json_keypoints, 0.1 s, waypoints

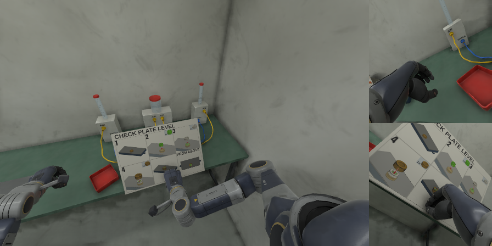R 481 -54 32, 50 2 -87, 87 3 50, 0, tips 14 43 124, 21 52 125, 4 50 125, -13 51 121, -27 53 110. L 564 388 122, 34 0 -94, -90 -28 -33, 26, tips 15 -26 125, 21 -67 125, 4 -67 125, -13 -68 121, -27 -69 109. Base. Camera 116 -25 663, 76 -24 -61, -30 -95 0
{"right": {"points": [420.9, -55.9, 136.1, 471.9, -53.9, 27.0, 489.2, -53.3, 36.9], "thumb": [14.5, 42.8, 123.7], "index": [21.4, 52.3, 125.1], "middle": [4.2, 50.3, 125.1], "ring": [-12.7, 50.9, 121.3], "little": [-27.1, 52.9, 109.6]}, "left": {"points": [522.6, 387.5, 234.6, 542.7, 381.5, 114.2, 584.3, 394.2, 129.3], "thumb": [15.0, -26.3, 124.5], "index": [21.3, -67.2, 125.1], "middle": [3.8, -67.5, 125.1], "ring": [-12.7, -67.6, 121.5], "little": [-27.4, -69.5, 109.3]}, "base": [0.0, 0.0, 0.000]}

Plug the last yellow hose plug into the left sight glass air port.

{"right": {"points": [429.7, -55.9, 136.3, 480.8, -53.9, 27.3, 498.2, -53.3, 37.3], "thumb": [14.8, 46.4, 122.5], "index": [20.6, 50.8, 124.6], "middle": [4.3, 49.5, 124.8], "ring": [-12.7, 50.8, 121.3], "little": [-27.2, 52.8, 109.6]}, "left": {"points": [524.1, 387.2, 235.1, 542.9, 381.0, 114.5, 584.6, 393.7, 129.2], "thumb": [15.9, -26.3, 124.1], "index": [21.2, -67.7, 125.3], "middle": [4.2, -67.2, 125.0], "ring": [-12.6, -67.6, 121.4], "little": [-27.4, -69.7, 109.3]}, "base": [-0.1, -0.3, 0.000]}
